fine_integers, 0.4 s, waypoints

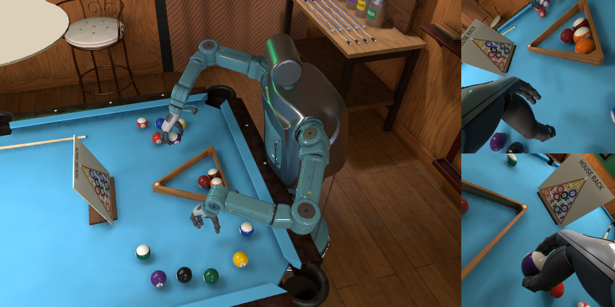R 543 -202 866, -19 -9 -98, 90 37 -22, 51, tips 15 13 124, 22 79 126, 4 79 125. L 511 320 864, -15 18 -97, -63 74 24, 63, tips 15 -8 124, 21 -86 125, 4 -85 125. Base. Camera 684 1186 2063, -20 -70 -68, -96 27 1
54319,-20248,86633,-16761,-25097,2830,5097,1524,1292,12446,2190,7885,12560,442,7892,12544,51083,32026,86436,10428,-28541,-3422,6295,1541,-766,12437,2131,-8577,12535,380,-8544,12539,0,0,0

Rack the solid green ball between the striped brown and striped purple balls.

41237,-12099,85513,-15046,-23413,6239,3622,1724,2697,12345,2129,6973,12460,470,7360,12443,54407,46200,85058,10574,-28854,-2627,6328,1525,-781,12438,2128,-8575,12534,384,-8565,12542,-3,-5,0
